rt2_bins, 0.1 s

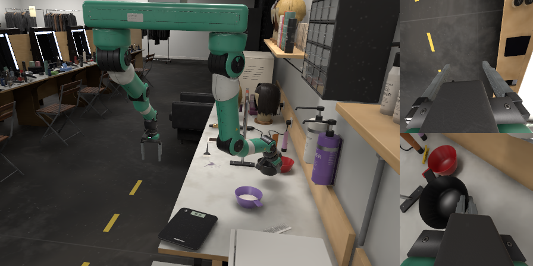R 342 -461 95, 56 -32 -76, -73 -63 -27, 6. L 420 200 60, 0 0 -100, 0 -100 0, 80. Base. Camera -1072 -260 782, 93 12 -35, 14 -99 3

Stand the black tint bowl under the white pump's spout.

0 120 116 120 128 128 120 254 128 128 128 128 128 128 0 128 128 128
